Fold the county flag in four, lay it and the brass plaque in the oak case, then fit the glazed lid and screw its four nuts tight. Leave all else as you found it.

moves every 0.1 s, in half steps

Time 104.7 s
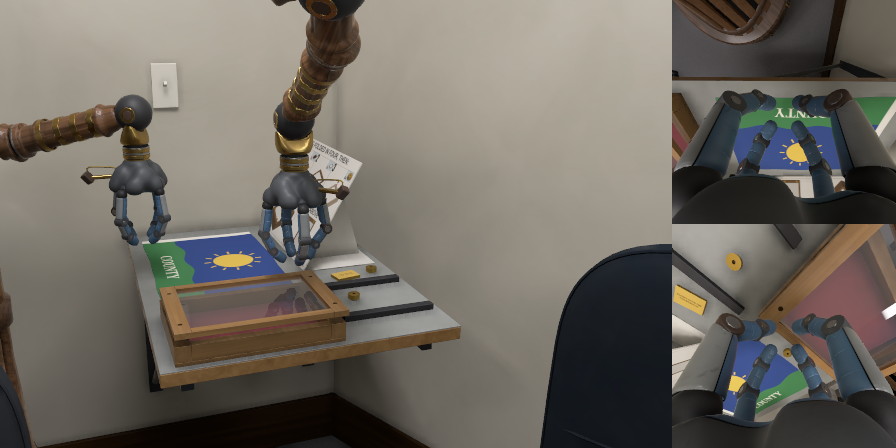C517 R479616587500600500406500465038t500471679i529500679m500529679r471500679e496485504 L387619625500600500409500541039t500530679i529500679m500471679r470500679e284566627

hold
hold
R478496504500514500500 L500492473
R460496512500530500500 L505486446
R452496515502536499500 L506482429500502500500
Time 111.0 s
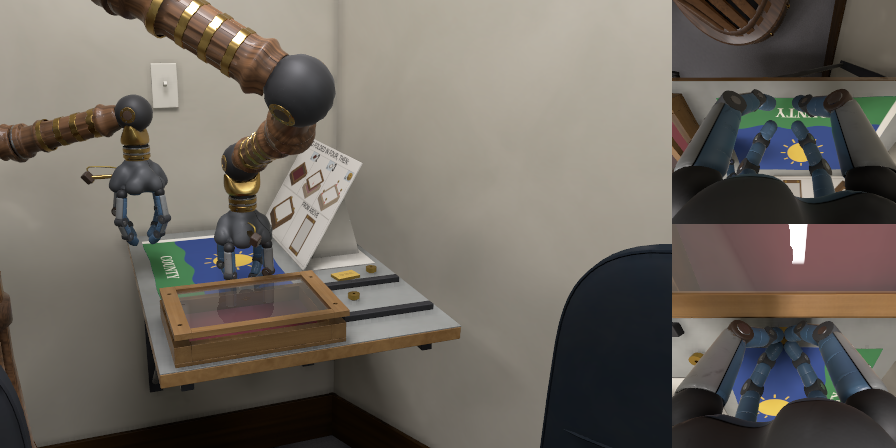C517 R450640596500600500409500542009t500486676i515499676m500514676r485500676e484524509 L388619624500600500409500542039t500530679i529500679m500471679r470500679e285567626

R499482498
R498472501
R498464499
R498448499
R501430498
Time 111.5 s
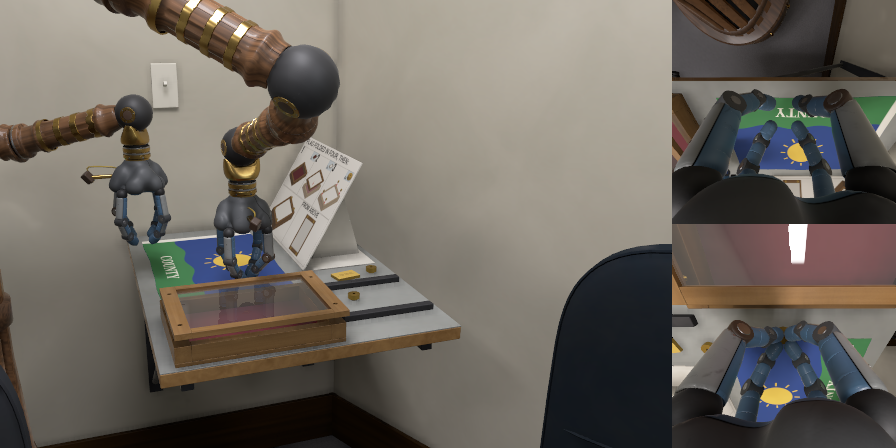C517 R451630596500600500409500542009t500485676i515499676m500514676r485500676e486521507 L388619624500600500409500542039t500530679i529500679m500471679r470500679e285567626

R522426489
R546434480
R572460468
R588486461
R598498460
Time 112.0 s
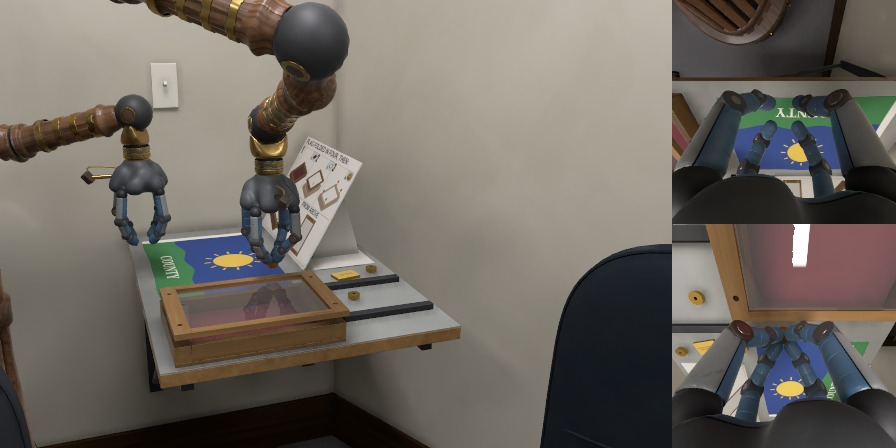C517 R468619589500600500409500542009t500485676i515499677m500514676r485500677e489506498 L388619624500600500409500542039t500530679i529500679m500471679r470500679e285567626

R600500465
R599500482
R599502503
R598504527
R594504542
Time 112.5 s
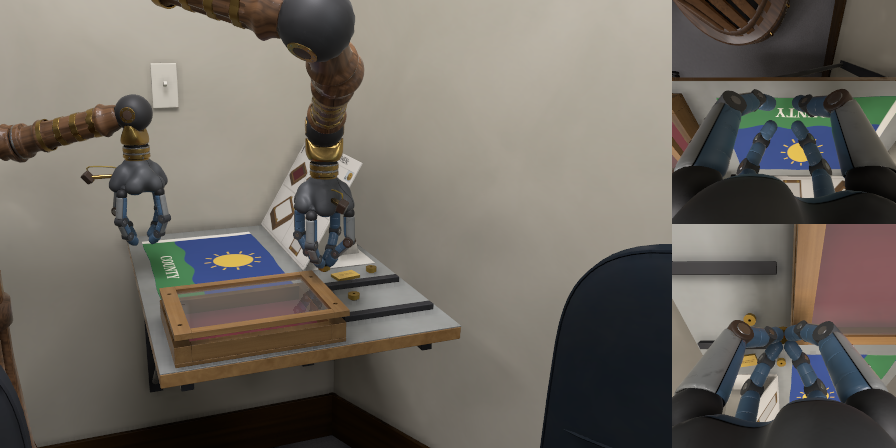C517 R496620590500600500409500542009t500485676i515499677m500514676r484500677e491499497 L388619624500600500409500542039t500530679i529500679m500471679r470500679e284567626

R590506548
R590506548
R590504550
R585508547
R567524536
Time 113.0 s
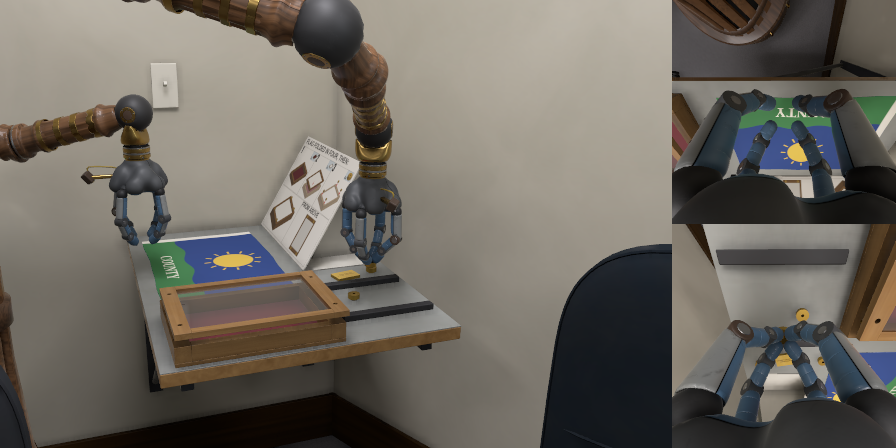C517 R521623603499600500409499542009t500485676i515499677m500514676r484499677e495502513 L388619624500600500409500542039t500530679i529500679m500471679r470500679e284567626

R545540524
R520554511
R504560501
R495554497e490532522
R495542497
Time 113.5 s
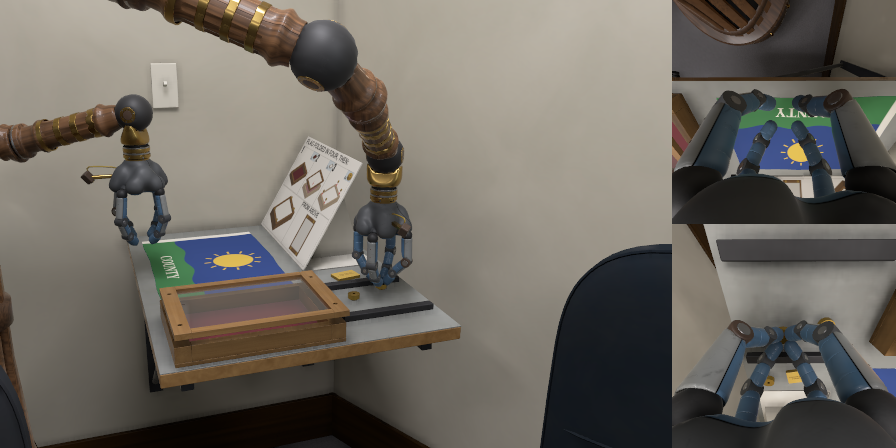C517 R526638605500600500409500542009t500485676i516499677m500514676r484499677e493512522 L388619624500600500409500542039t500530679i529500679m500471679r470500679e284567626

R497532497
R496522499
R497516497
hold
hold
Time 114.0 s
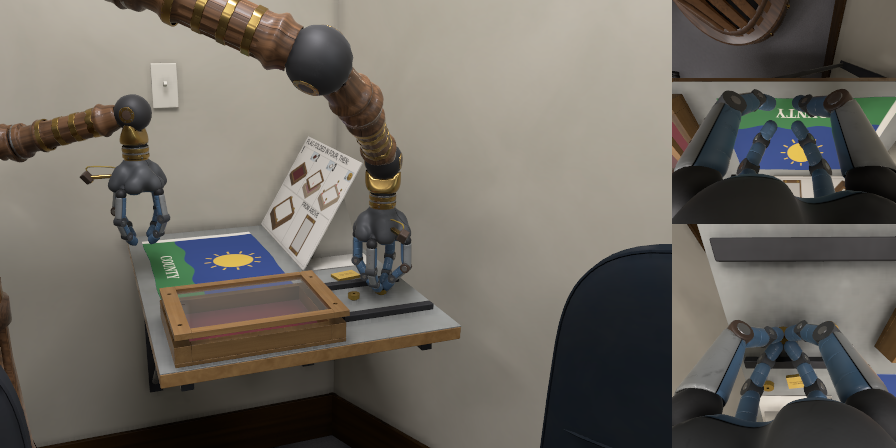C517 R526640605500600500409500542009t500485676i516499677m500514676r484500677e492514524 L387619624500600500409500542039t500530679i529500679m500471679r470500679e285566626

R500500500
hold
L498498499
hold
R498496499
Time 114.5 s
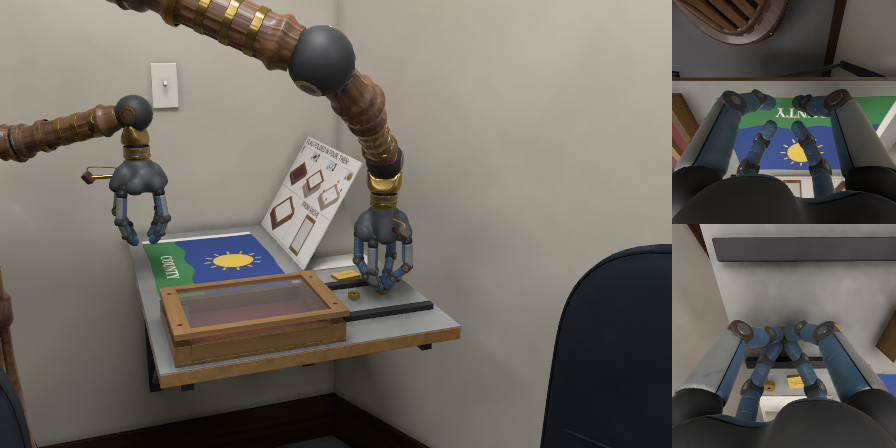C517 R526640605500600500409500542009t500485676i516499677m500514676r484499677e492514523 L388619624500600500409500542039t500530679i529500679m500471679r470500679e284567626

hold
hold
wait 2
Rt500511492i478501485m500481486r521501485
Rt500500498i493501494m500495495r507501494
Rt500489502i509501501m500511502r491501501
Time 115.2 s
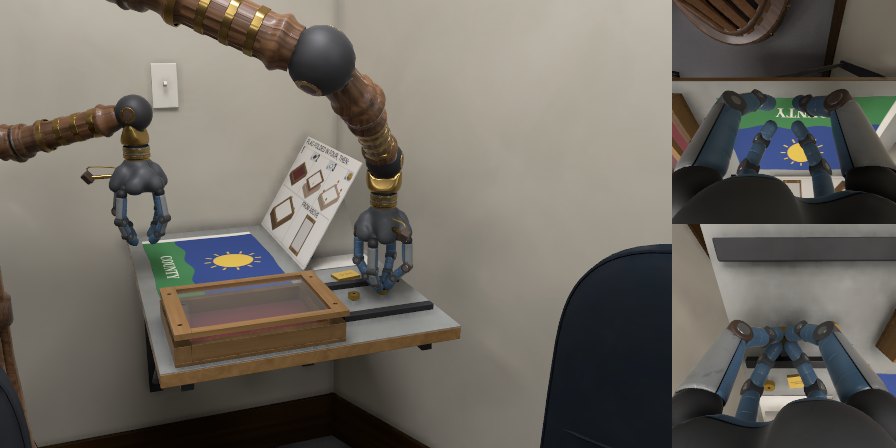C517 R526640605500600500409500542009t500485675i516499676m500514675r484499676e492514523 L387619624500600500409500542039t500530679i529500679m500471679r470500679e284567626

Rt500485504i514501503m500516504r486501503
Rt500485504i516501504m500519505r484501504
Rt500493502i510500502m500510503r491500502
Ri503500500
Rm500499500
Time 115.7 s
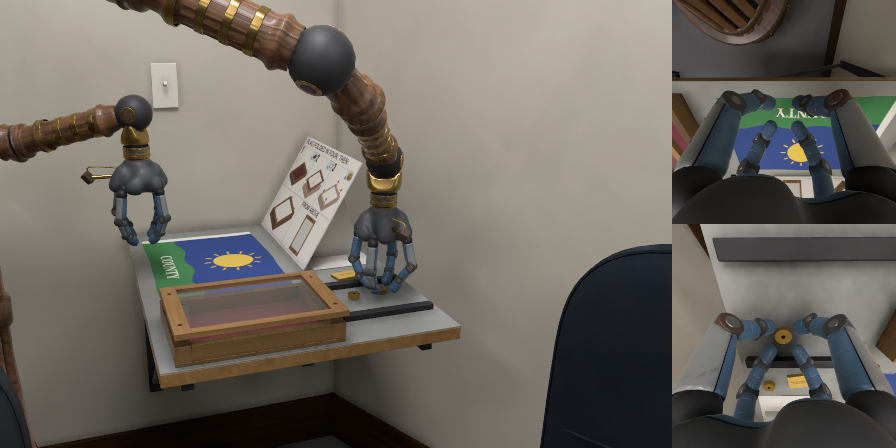C517 R526640605500600500409500542042t500469679i530500679m500531679r470500679e492514523 L387619624500600500409500542039t500530679i529500679m500471679r470500679e284567626

R495490497t500501500 L499500504
R493478496 L502502512
R493458496 L503502518
R493438498 L504502520
R483428493e512458478 L504502520
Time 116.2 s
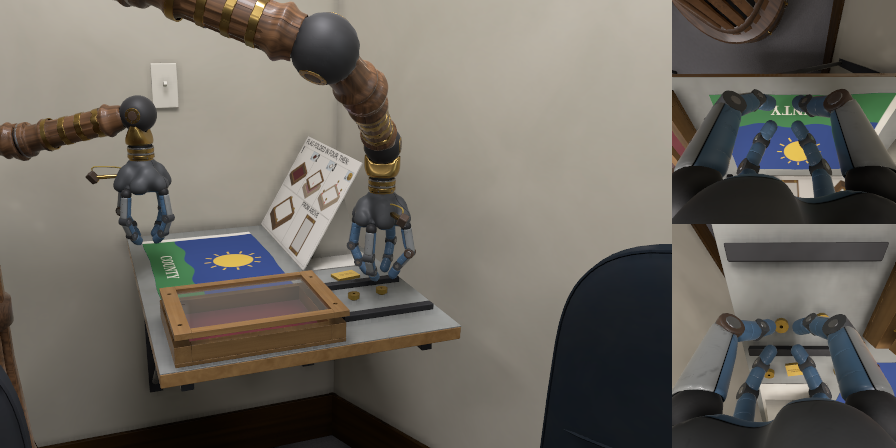C517 R525630605501600500409501542040t500470679i530500679m500530679r470500679e493509519 L389620629500600500409500542039t500530679i529500679m500471679r470500679e285565628

R459428483e510454465 L503504518
R436444474e503464455 L503504518
R416468465 L503502518
R406484460 L503502518
R402490459 L503504518
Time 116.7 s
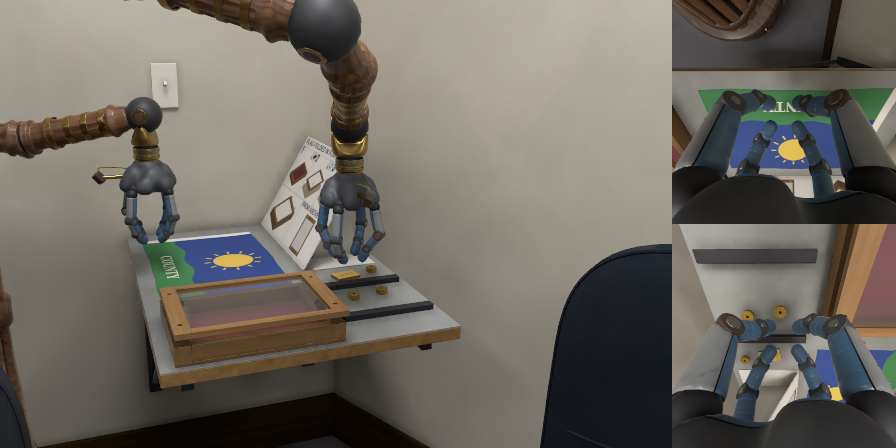C517 R505619597501600500409501542040t500470679i530500679m500530679r470500679e493500506 L391622634500600500409500542039t500530679i529500679m500471679r470500679e287564630

R402490461 L504504520
R402490461 L504506520
R402490473e492504480 L505506517
R402490494e498508501 L505508515
R414494528 L503508516
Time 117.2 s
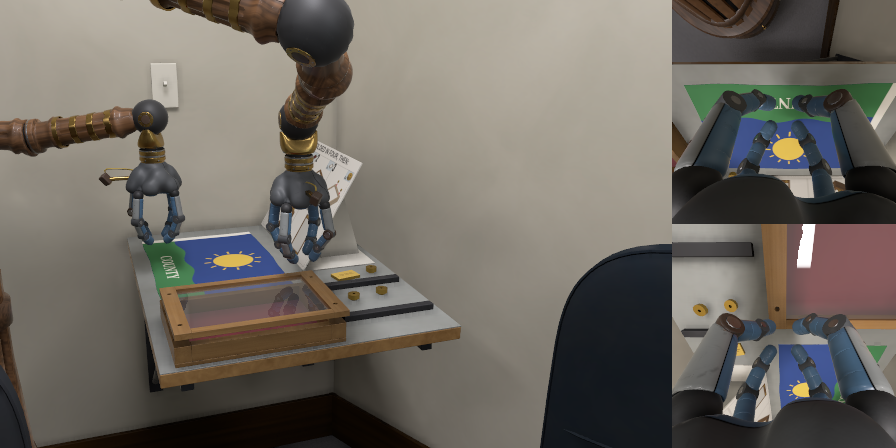C517 R479617591501600500409501542040t500470679i530500679m500530679r470500679e491501497 L392624639500600500409500542039t500530679i529500679m500471679r470500679e288562632

R434498566 L503510516
R448500589 L502514514
R455500593 L501518510
R455500591 L499518504
R455500591 L498518499
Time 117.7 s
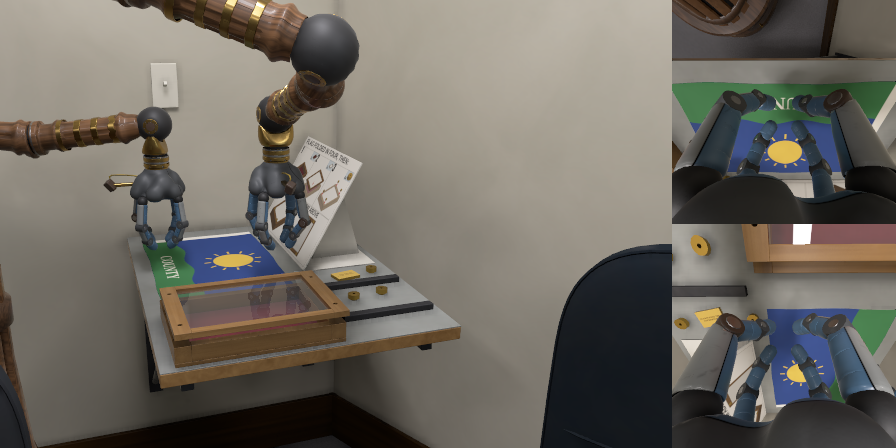C517 R466617616500600499409500542040t500470679i530500679m500530679r470500679e493509520 L393629642500600500409500542039t500530679i529500679m500471679r470500679e289562632

R455500591 L497518497
R457500591 L498520499
R457500593 L498514499
R460504594
R466512594e478516601
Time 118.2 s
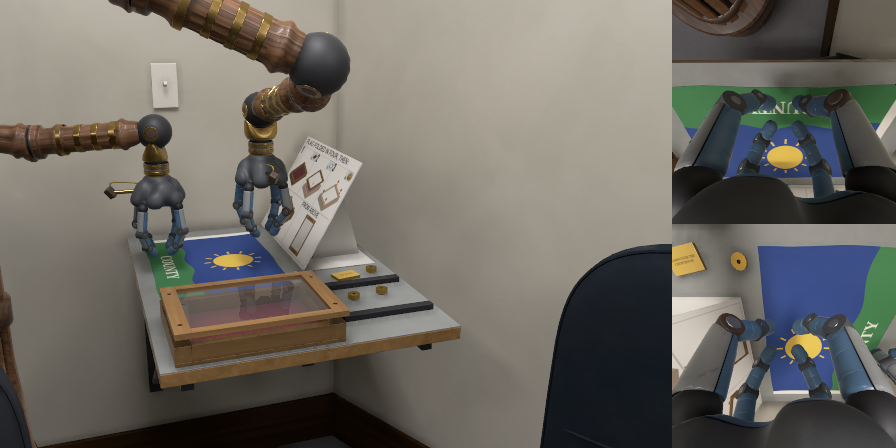C517 R455619642500600499409501542040t500470679i530500679m500530679r470500679e491517546 L393632642500600500409500542039t500530679i529500679m500471679r470500679e289563631

R474520594
R483526589
R488530579
R493532559
R497534532
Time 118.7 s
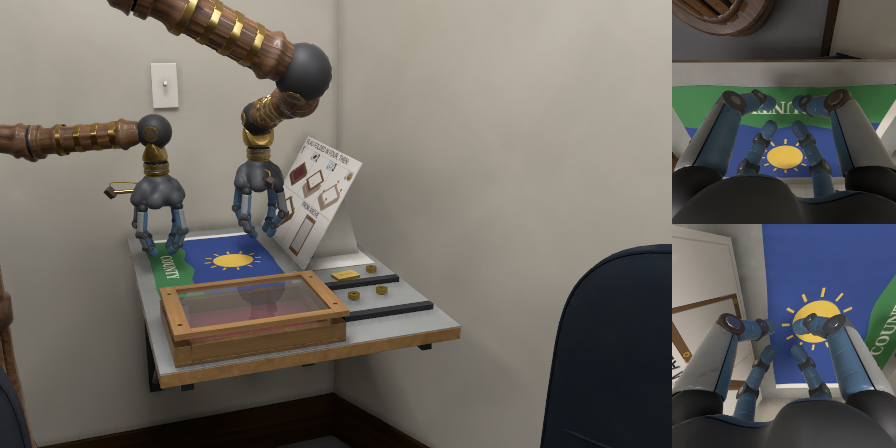C517 R452627663500600499409501542040t500470679i530500679m500530679r470500679e483522569 L393632642500600500409500542039t500530679i529500679m500471679r470500679e289563631

R500536513
R498538501
R498526499e492510509
R498510499
hold
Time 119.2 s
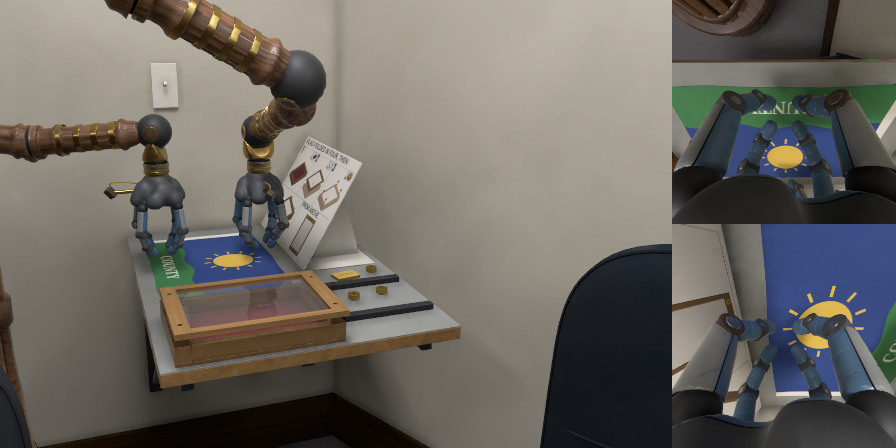C517 R452634664500600500409500542040t500470679i530500679m500530679r470500679e480525571 L393632642500600500409500542039t500530679i529500679m500471679r470500679e289563631

hold
R499500498 L498502499
R501512496500498500500 L496520495
R501526496 L498538492500498500500
R499528496 L498538494
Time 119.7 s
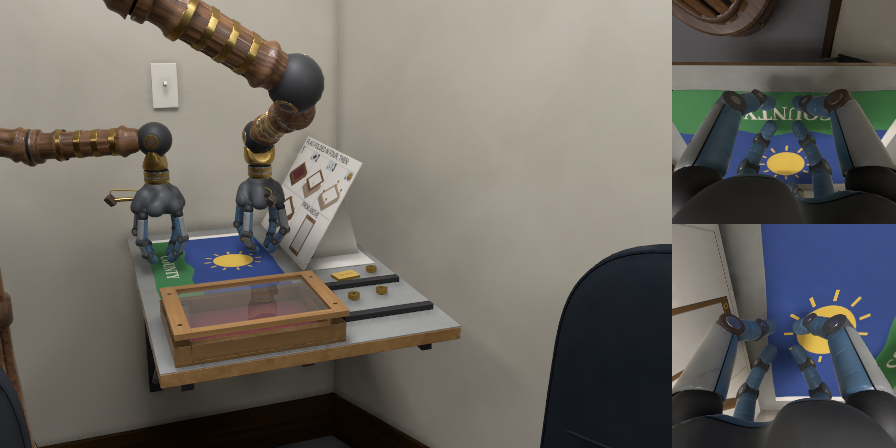C517 R452638663500600500409500541040t500470679i530500679m500530679r470500679e479526571 L393638641500600500409500541039t500530679i529500679m500471679r470500679e289564629

R498522499 L497528497
R499516498 L497522497e502498501
R498514499 L497516497
R498508499 L498508499
L498502499
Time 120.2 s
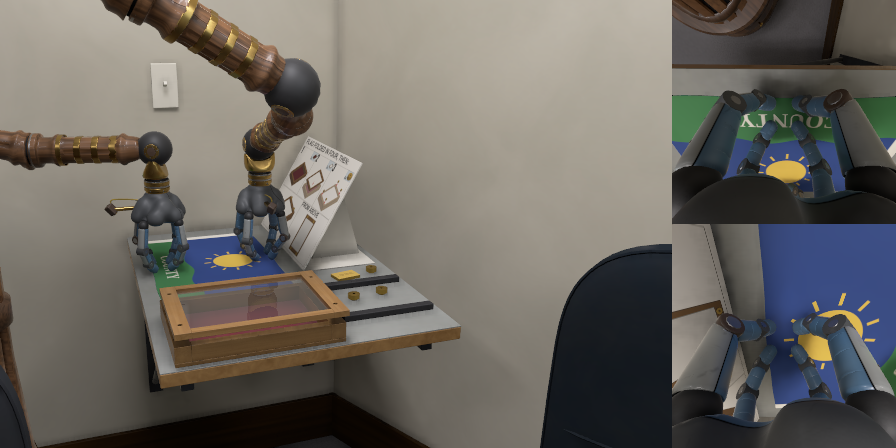C517 R452642663500600500409500541039t500471679i530500679m500529679r470500678e478529571 L393642641500600500409500541039t500530679i529500679m500471679r470500679e290564629

hold
Lm501499500
Rt500499500m499501500
R498502499 L498504499
Rr500500501 Lm500499500
R498504499
Lm500498500
Li501500500
R497504497
Rm499501501 Lt500502501r500500501
Rr498500501
Ri500499501
Rt500498501m499502501 Lm500500501
Rt500501501i498500501m500498501r502500501 Lt500498500i498500500m500502500r503500500
R497504497t500504500i495500500m500496500r505500500 L499504498t500496500i495500500m500504500r505500500
